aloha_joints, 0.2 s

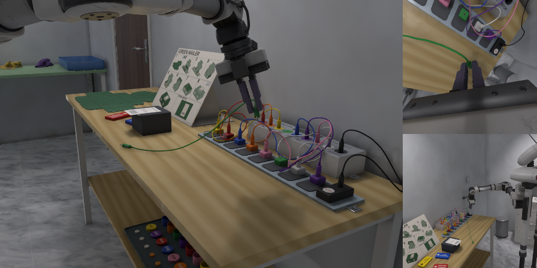R joints 48 100 -93 99 80 -82 -9, 823 -20 188, 29 -17 -94, 83 -44 34, 11. Torso joints 682. Base. Camera 536 -773 368, 20 93 -30, 98 -21 0
[0.836, 1.748, -1.630, 1.734, 1.396, -1.433, -0.153, 0.10, 0.682, 0.000, 0.000, 0.000]

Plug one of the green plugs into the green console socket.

[0.780, 1.713, -1.599, 1.665, 1.378, -1.372, -0.046, 0.00, 0.682, 0.000, 0.000, 0.000]
